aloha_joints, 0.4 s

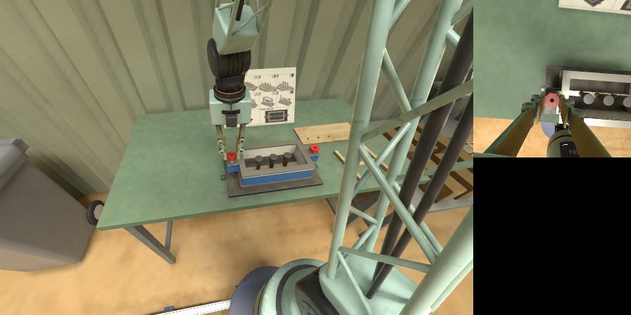R joints -14 15 132 0 33 20, 521 124 156, 0 0 -100, -10 -99 0, 36. Torso joints 70. Base. Head -11 48. Camera 57 195 648, 66 -13 -74, -19 -98 0
[-0.247, 0.262, 2.302, 0.002, 0.577, 0.349, 0.20, 0.070, 0.000, 0.000, 0.000, -0.193, 0.837]

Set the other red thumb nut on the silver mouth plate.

[-0.247, 0.273, 2.310, 0.001, 0.557, 0.350, 0.14, 0.070, 0.000, 0.000, 0.000, -0.194, 0.837]
